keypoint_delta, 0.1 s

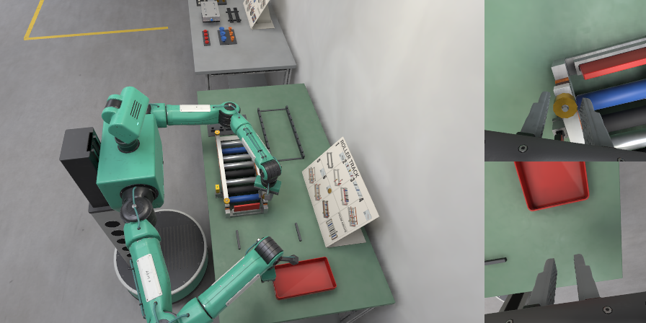R 113 1159 374, 0 100 0, 15 0 -99, 22. L 146 1248 752, -1 100 0, -96 -1 29, 38. Base. Camera 1350, 2 80 61, 100 -3 0

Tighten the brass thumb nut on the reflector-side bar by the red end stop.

R500500500 L500500500504500499495500502 B500500500
